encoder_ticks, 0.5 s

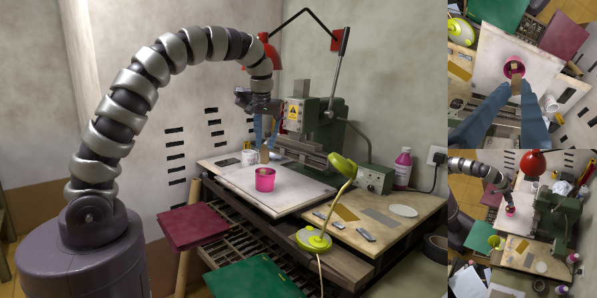R joints -9 11 -7 14 20 27 -36, 586 250 306, 9 18 -98, -79 61 3, 28. Torso joints 147. Camera 219 -642 594, 23 93 -30, 97 -24 -1
1947,2178,1966,2202,2277,2360,1642,28,147

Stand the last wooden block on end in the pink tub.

1954,2194,1960,2193,2264,2369,1648,22,147
